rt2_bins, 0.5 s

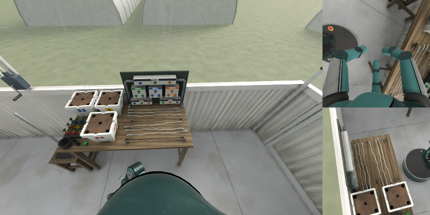R 239 180 935, 25 30 -92, 96 -22 19, 40, tips 0 -35 153, 22 12 153, -21 12 153. Base. Camera 109 -8 1738, 67 -7 -74, -10 -100 0

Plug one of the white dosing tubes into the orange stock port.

0 128 128 128 128 128 128 241 128 134 128 126 127 128 128 128 128 165 129 137
